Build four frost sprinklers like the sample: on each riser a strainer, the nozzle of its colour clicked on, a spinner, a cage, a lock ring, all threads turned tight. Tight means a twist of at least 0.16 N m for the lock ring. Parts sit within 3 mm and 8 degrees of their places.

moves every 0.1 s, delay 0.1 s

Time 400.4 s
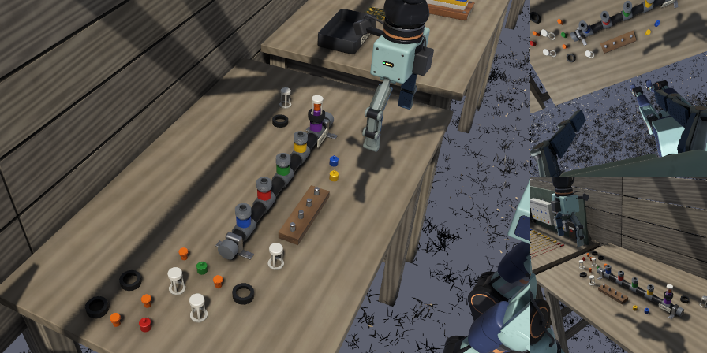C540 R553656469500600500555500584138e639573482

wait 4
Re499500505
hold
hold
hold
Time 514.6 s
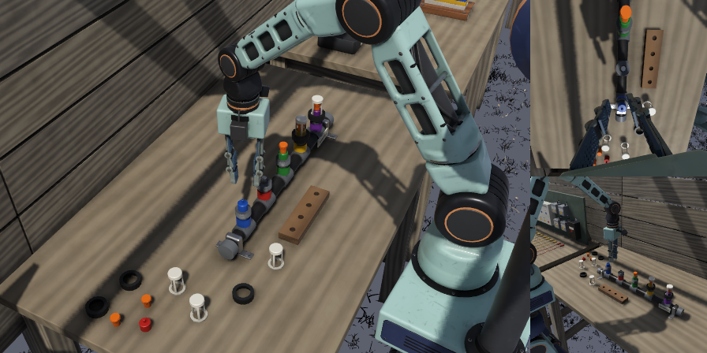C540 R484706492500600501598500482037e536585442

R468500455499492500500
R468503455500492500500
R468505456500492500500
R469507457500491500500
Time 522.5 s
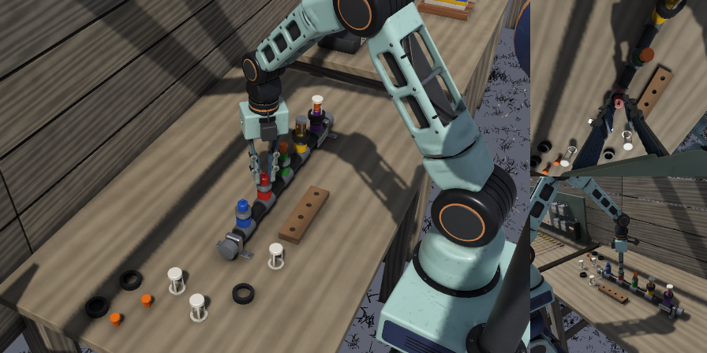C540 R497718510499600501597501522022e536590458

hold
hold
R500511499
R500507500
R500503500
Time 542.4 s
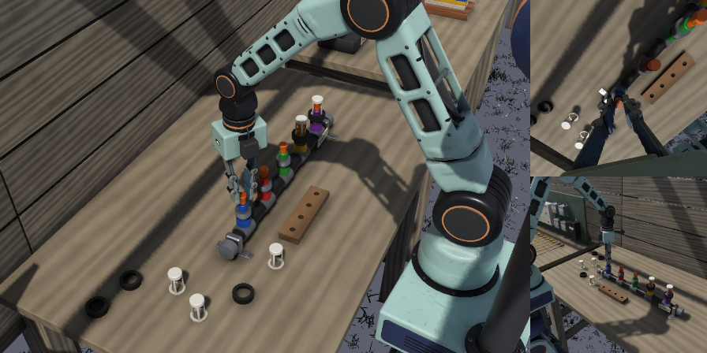C540 R485712489500600500588500547020e538585447

hold
hold
hold
R500500500500500500511
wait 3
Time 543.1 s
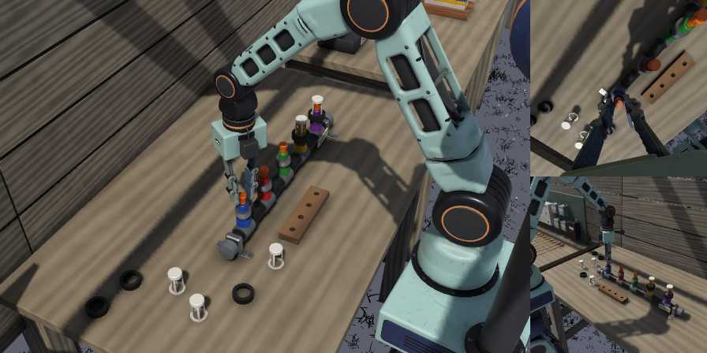C540 R485712489500600500588500547031e538585447

R500496500
R500487500
R496480495500500500513
R486480484
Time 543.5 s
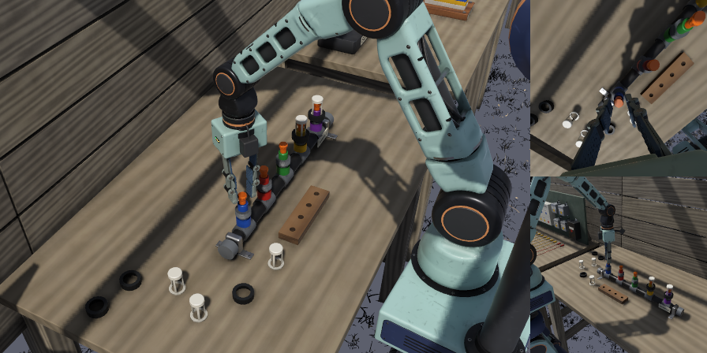C540 R485709488500600500588500547031e540584446

R475486473
R467496466
R464506462
R465513462
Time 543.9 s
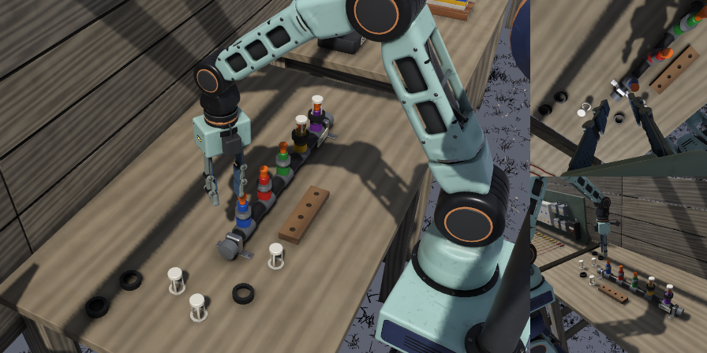C540 R473704477500600500588500547044e535585441

R465517462
R465521463
R469526467
R474530473
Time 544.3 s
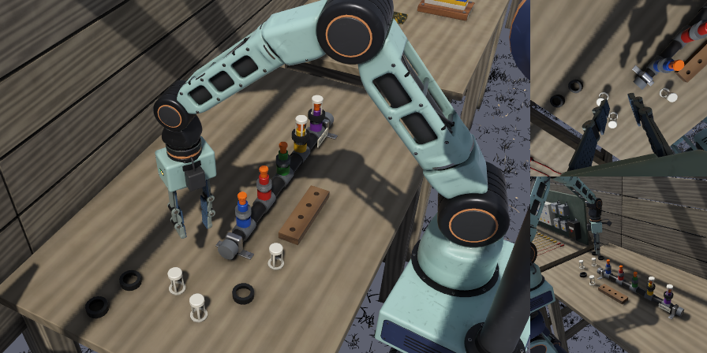C540 R458713460501600500588499547044e523593436

R480531480
R489526488
R496518495
R499509499
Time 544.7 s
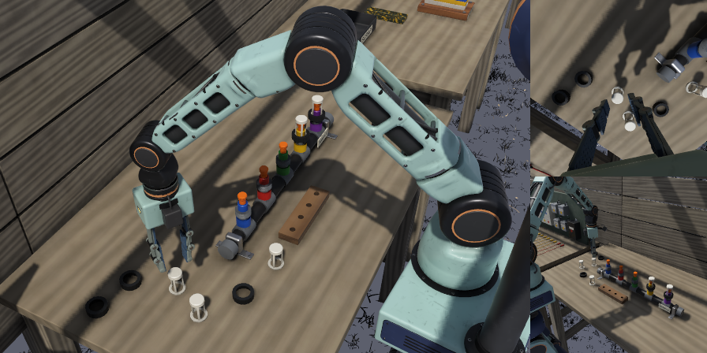C540 R450725453501600500588499547044e515599435

R500504500
R500501500
hold
hold
R500505500
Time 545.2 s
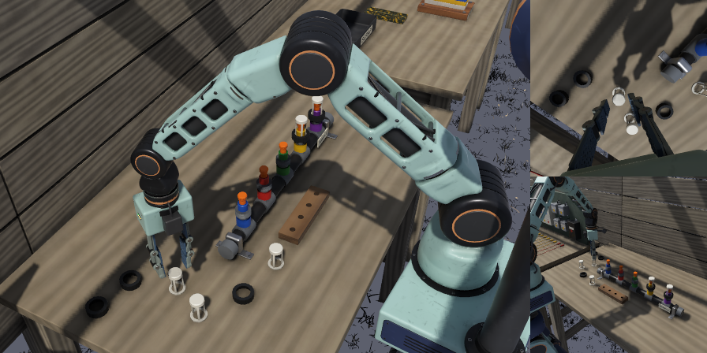C540 R450726453500600500588500547044e515600435

R501510500
R500512500
R500510500
R500507500
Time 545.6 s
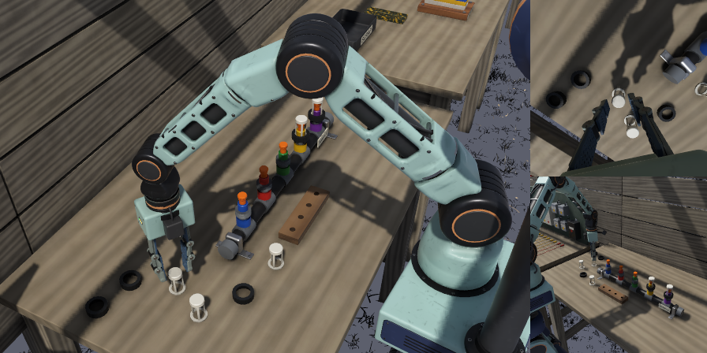C540 R450730453500600500588500547044e513602435

R500504500
hold
hold
R500500500500500500482
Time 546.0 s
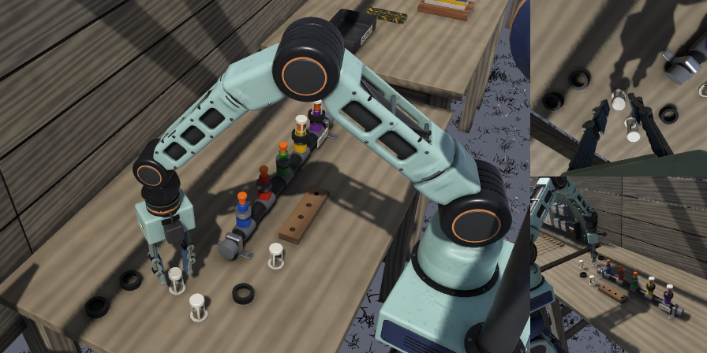C540 R450732453500600500588500547044e512602436

hold
hold
hold
hold
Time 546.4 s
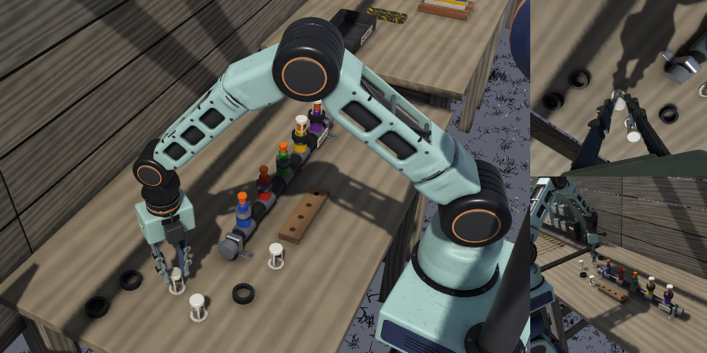C540 R450732453500600500588500547029e512602436

hold
R501490501
R502480502
R506469506
R511462512
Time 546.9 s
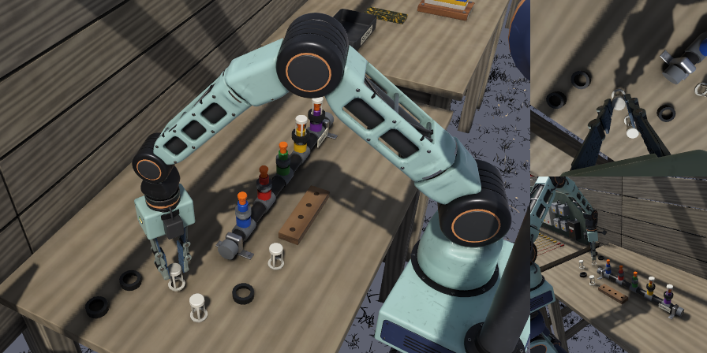C540 R451726453500600500588500547028e517598435

R517459518
R521462522
R524466525
R525470527
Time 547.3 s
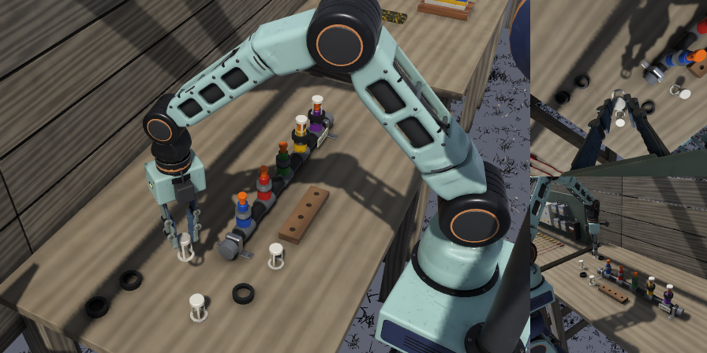C540 R459709462499600500588500547028e529588437

R528472530
R529475531
R530479532
R530482533
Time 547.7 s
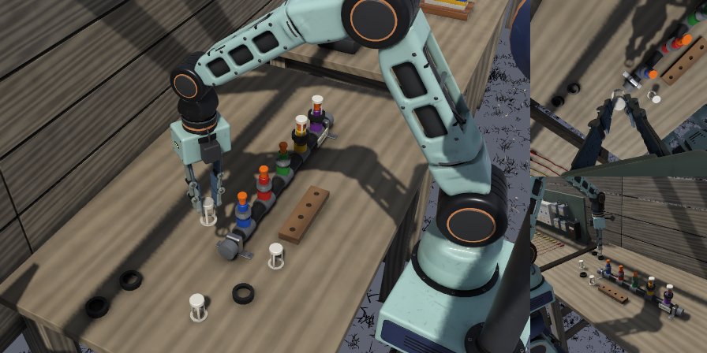C540 R471697474499600500588501547028e540582440

R529489531
R526496528
R518504520
R509509510
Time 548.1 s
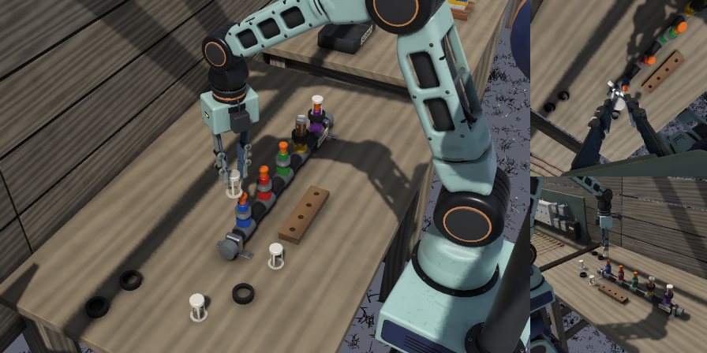C540 R484693487500600500588501547028e546580442

R503509504
R501505501
hold
hold
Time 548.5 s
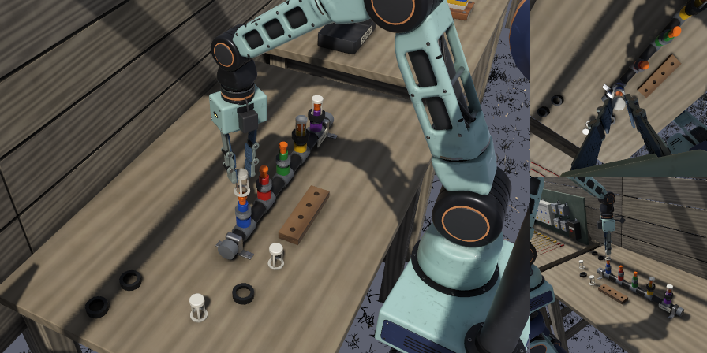C540 R485696489500600500588500547028e545581443

hold
R500503500
R500505500
R500508500
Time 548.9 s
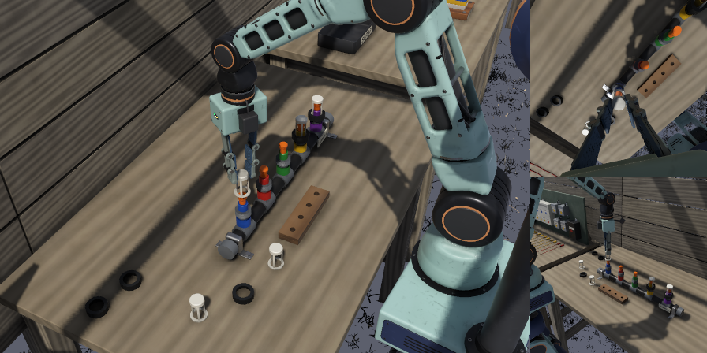C540 R485697489500600500588500547028e544581443

R500511500
R500513500
R500513500
R500513500
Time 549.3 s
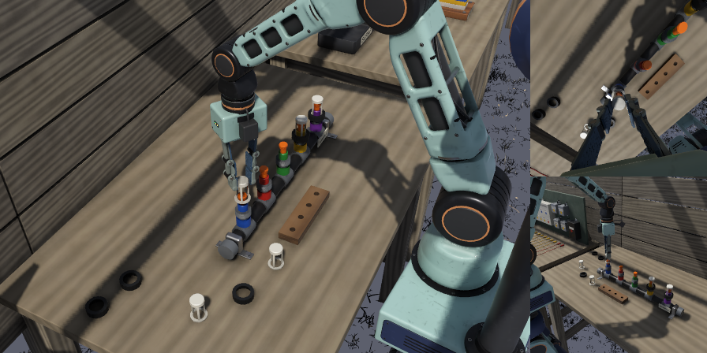C540 R485703489500600500588500547028e542582444

R500513500
R500512500
R500510500
R500507500
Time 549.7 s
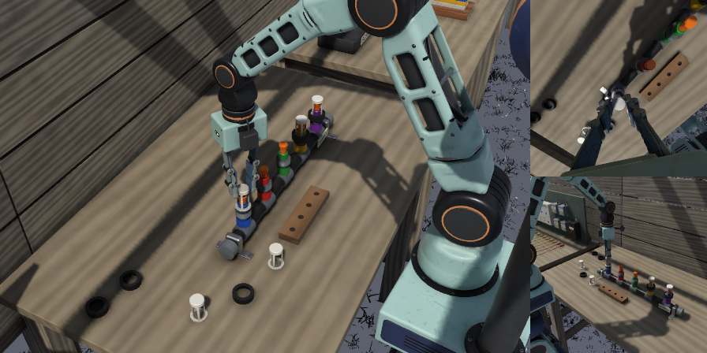C540 R485708489500600500588500547028e540584446

R500505500
hold
hold
R500500500
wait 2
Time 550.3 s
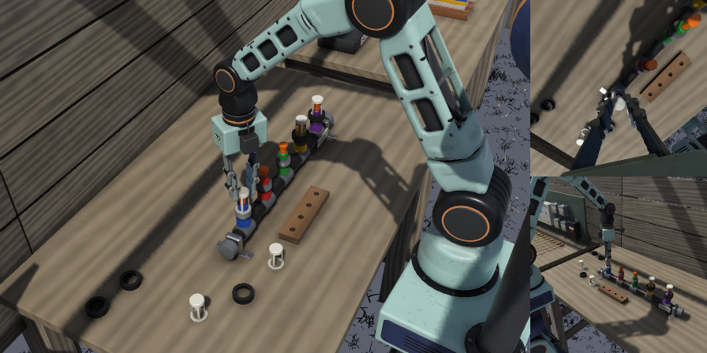C540 R485709489500600500588500547028e539584446

hold
R500500500500500500511
hold
hold
hold
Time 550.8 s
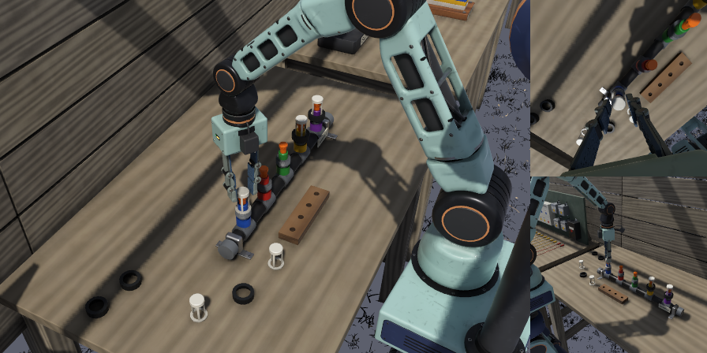C540 R485709489500600500588500547040e539584446

R500496500
R500488500
R498482495500500500505
R493482482
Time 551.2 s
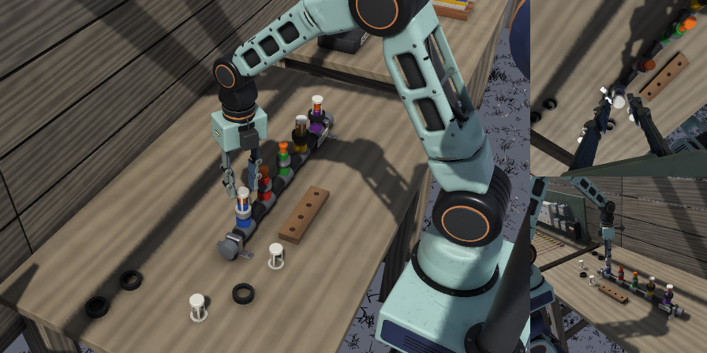C540 R485705488500600500588500547042e541583445

R487487468
R483496458
R481504454
R482510454
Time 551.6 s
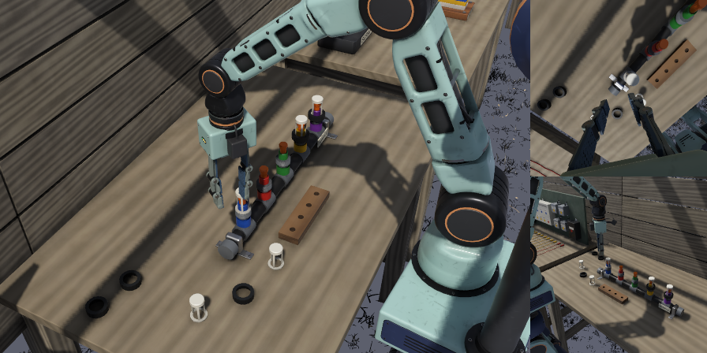C540 R478702471500600500588500547045e541581438

R482514454
R482516454
R483519457
R483523458
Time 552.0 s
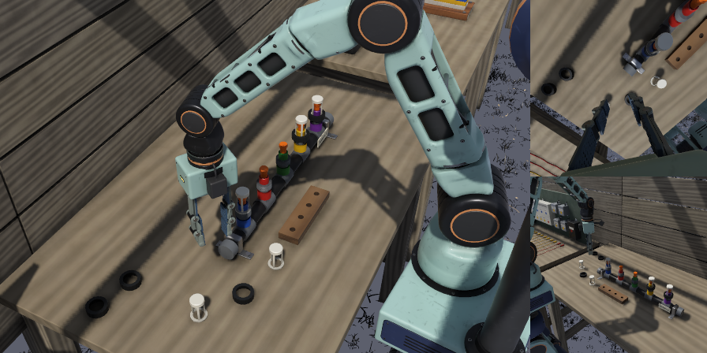C540 R470709452501600500588499547045e535584432

R484526460
R487529467
R490529476
R494523487
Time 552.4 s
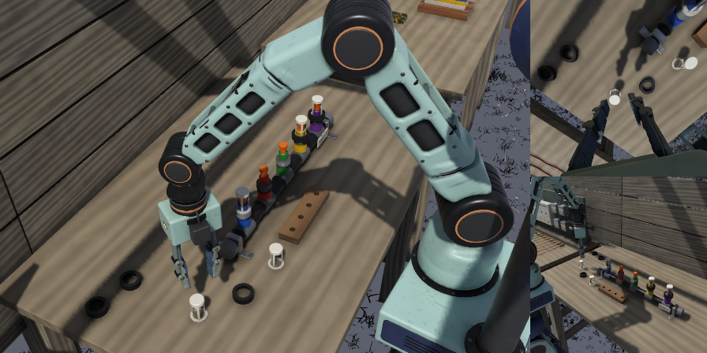C540 R463721437501600500588499547045e525590428

R498516494
R500509499
R500504500
hold
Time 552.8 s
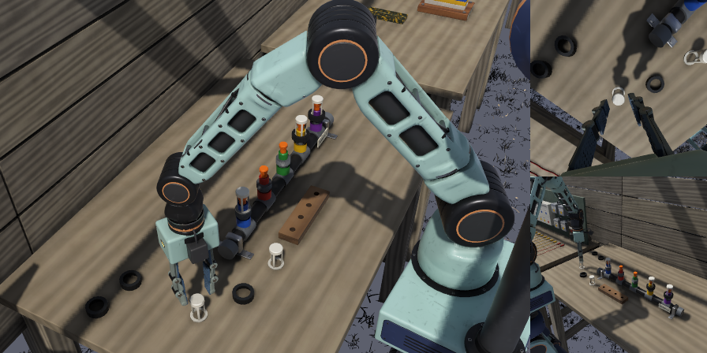C540 R463726436500600500588500547045e522592427

hold
R500505500
R500510500
R500512500
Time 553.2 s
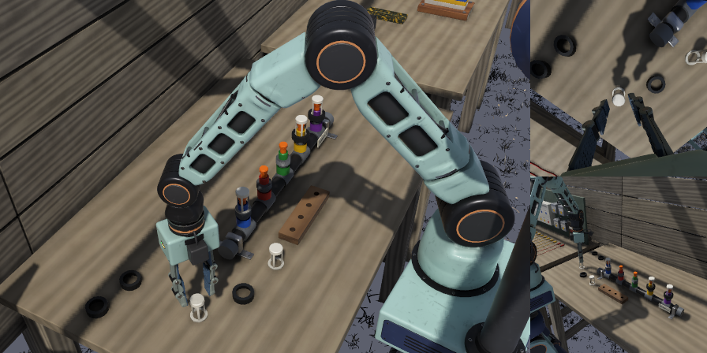C540 R463728436500600500588500547045e521593428

R500511500
R500508500
R500504500
hold
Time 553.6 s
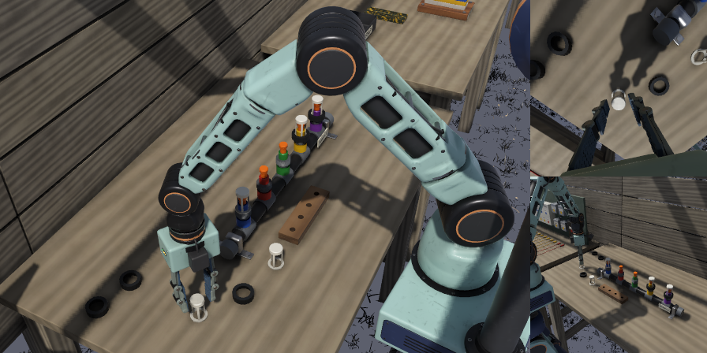C540 R463732436500600500588500547045e519595428

hold
R500500500500500500481
hold
hold
hold
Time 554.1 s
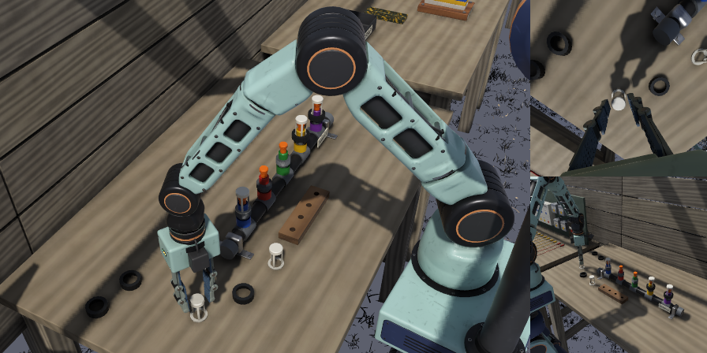C540 R463732436500600500588500547030e519595428

hold
hold
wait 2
R500490501
R501479502
